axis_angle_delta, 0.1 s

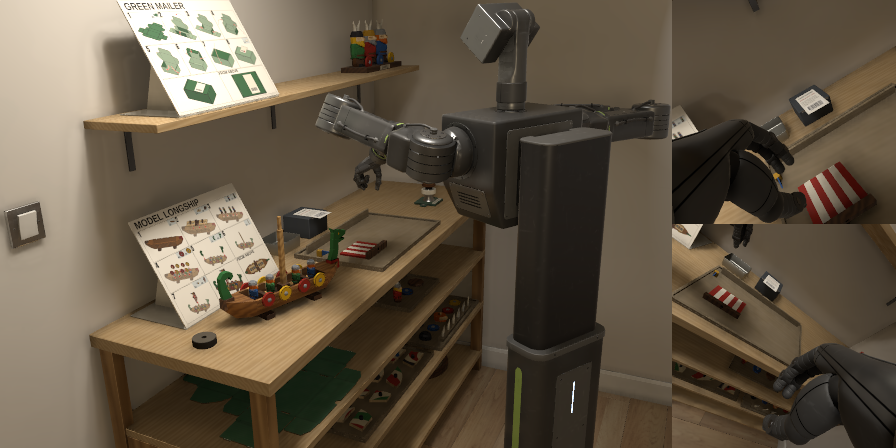R 400 -324 1094, 0 0 -100, 97 26 0, 25, tips 12 21 105, 19 58 106, 5 58 106, -8 34 55, -18 33 50. L 612 4 1074, 13 -22 -97, -86 -50 0, 28, tips 13 -19 105, 20 -60 105, 5 -60 105, -8 -34 55, -18 -33 51. Base. Camera -994 1071 1574, 82 -48 -30, -52 -86 -4

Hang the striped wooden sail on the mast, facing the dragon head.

right position: 0.1 -0.4 -0.2; rotation: 0.84 0.35 -0.43 0.1; thumb: 0.0 -0.1 0.0; index: 0.0 0.0 0.0; ring: 0.0 0.0 0.0; little: 0.0 0.0 -0.1
left position: 0.1 -0.4 0.0; rotation: 0.91 0.07 -0.41 0.1; thumb: 0.0 0.0 0.0; index: 0.0 0.0 0.0; middle: 0.0 0.1 0.0; ring: 0.0 0.0 0.0; little: 0.0 0.0 0.0
base: 0.0 0.0 0.0
